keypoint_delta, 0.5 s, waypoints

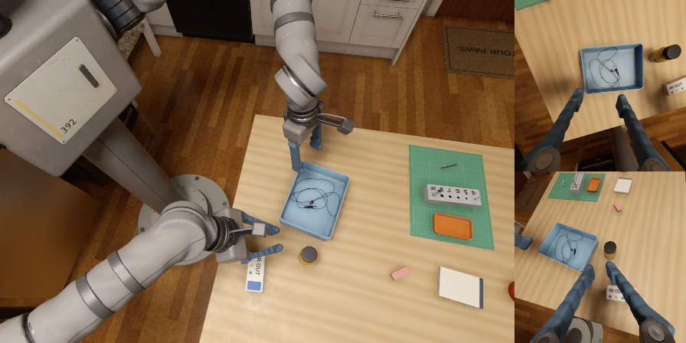R 1 665 133, 61 79 9, 15 0 -99, 24. L 93 659 346, 14 98 -10, -61 0 -79, 68. Camera 1637, -5 91 42, 100 5 0

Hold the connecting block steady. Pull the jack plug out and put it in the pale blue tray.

done
